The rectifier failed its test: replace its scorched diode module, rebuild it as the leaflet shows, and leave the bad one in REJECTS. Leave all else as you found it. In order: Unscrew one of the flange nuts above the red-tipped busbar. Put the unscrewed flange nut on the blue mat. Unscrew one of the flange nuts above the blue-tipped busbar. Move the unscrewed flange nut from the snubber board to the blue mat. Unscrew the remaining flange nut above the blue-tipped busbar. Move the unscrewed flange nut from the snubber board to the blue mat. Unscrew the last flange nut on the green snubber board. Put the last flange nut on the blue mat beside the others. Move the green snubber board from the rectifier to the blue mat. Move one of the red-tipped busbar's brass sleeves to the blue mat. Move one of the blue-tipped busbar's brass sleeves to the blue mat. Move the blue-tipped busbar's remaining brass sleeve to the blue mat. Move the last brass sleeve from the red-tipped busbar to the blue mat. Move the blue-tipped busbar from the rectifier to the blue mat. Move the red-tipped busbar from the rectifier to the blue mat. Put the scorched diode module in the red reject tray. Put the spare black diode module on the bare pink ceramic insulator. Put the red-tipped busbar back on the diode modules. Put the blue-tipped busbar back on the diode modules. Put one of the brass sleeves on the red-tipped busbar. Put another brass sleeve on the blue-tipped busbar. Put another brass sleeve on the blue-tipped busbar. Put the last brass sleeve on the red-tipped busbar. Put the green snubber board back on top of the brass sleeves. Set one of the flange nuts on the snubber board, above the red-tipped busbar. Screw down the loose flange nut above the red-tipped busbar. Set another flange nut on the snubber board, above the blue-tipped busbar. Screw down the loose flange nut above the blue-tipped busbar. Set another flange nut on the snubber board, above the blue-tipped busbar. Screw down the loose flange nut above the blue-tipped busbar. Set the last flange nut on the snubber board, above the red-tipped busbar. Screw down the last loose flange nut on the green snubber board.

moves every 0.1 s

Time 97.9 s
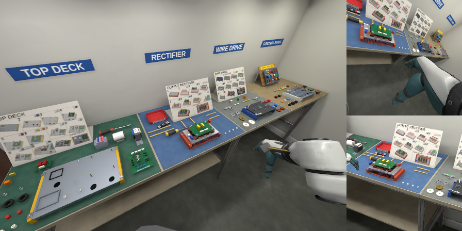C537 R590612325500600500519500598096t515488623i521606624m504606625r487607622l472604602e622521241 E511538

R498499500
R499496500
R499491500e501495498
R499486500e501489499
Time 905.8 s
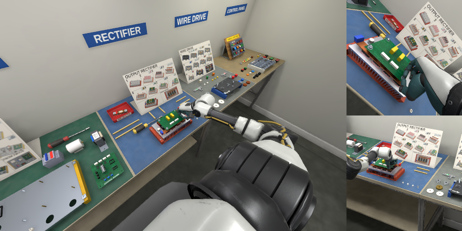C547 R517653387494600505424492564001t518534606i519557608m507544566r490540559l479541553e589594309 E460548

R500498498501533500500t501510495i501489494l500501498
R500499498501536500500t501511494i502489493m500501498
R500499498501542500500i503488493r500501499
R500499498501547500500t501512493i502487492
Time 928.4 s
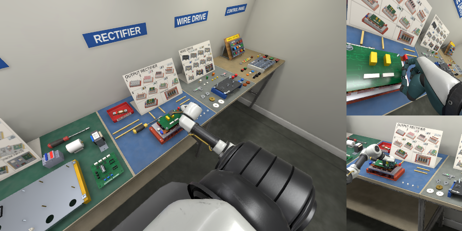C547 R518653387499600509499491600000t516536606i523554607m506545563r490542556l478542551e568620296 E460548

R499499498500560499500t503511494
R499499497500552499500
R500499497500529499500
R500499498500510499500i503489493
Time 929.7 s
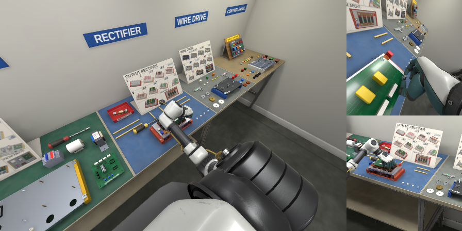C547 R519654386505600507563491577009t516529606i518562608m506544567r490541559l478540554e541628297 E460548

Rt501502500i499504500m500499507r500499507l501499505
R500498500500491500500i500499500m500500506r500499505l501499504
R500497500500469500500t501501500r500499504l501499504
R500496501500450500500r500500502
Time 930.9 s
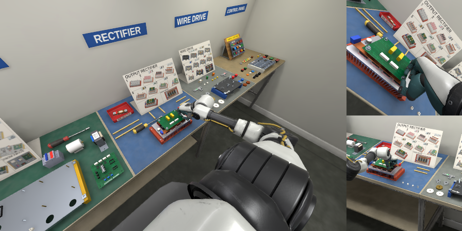C547 R517653387494600505421492561006t518532606i518563608m506543574r490540566l479539559e589595308 E460548

R498498500500469501500
R498499500500469501500
R498499500499469500500
R498499500499470500500
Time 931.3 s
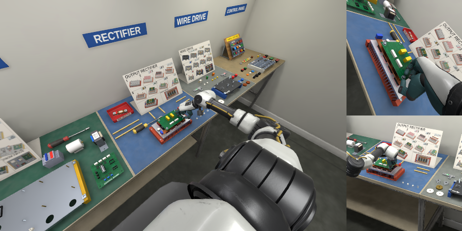C547 R517653387492600502403492521006t518532606i518563608m506543574r490540566l479539559e585593315 E460548

R497498499500480501500
hold
hold
hold
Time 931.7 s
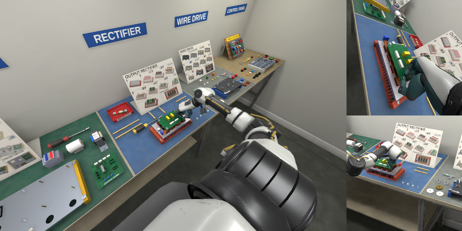C547 R516653387491600501401491509006t518532606i518563608m506543574r490540566l479539559e581596317 E460548

Rt500504500i501495500
hold
Rt500504500i501495500
Rt500498500i500495500
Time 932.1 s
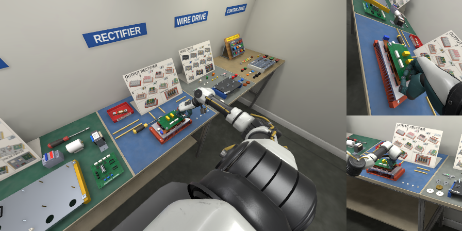C547 R516653387491600501401491509001t518535607i519558608m506543574r490540566l479539559e581596317 E460548

Ri500495500
R499499499t500501498i500498498
Rt500507496i501495496m500500498r500500498l500501498
Rt501512494i502491493m500500497r500500497l500500497
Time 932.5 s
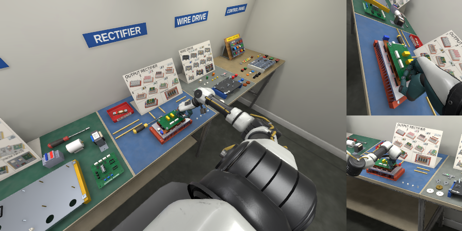C547 R516653387491600501401491509002t518534606i518557608m506543573r490540565l479539558e581596317 E460548

R500499499500507500500t501512494i502489493m500500497r500500497l501500497
R500499499500519499500i503487493m500500497r500500497l501501498
R501499499500528499500t501512494m500500497r500500497l501501498
R501499499500531500500m500500497r500500497l500500498
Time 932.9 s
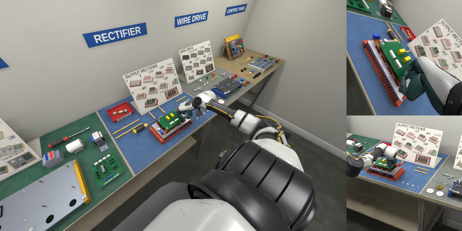C547 R517653387493600503407492537001t518534607i518557608m507543569r490540561l479540555e586593314 E460548

R501500499500532500500m500500497r500500497l500500498
R501500499500532500500
R500499499501532500500m500500497r500501497l500501498
R500499499501532500500
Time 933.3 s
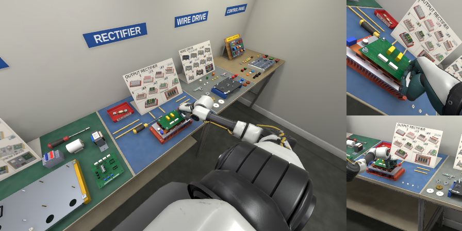C547 R517653387495600506433492574001t518534607i518557609m507543565r490541558l479541552e589597307 E460548

R500500498501537500500
R501500498500543500500t501513493m500501498r500501499l500501499
R501500498500548500500
R501500498500554499500
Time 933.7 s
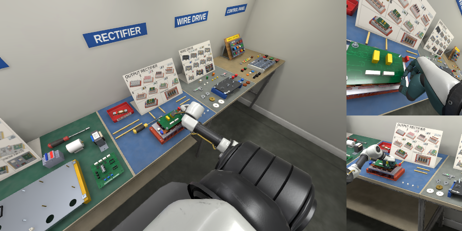C547 R518653387498600509490491599002t518534607i518557609m507544563r490542557l478542551e576615298 E460548

R500500498500558499500m500501500r499501499
R500500498500560499500
R499500498500551499500
R499499498500529499500
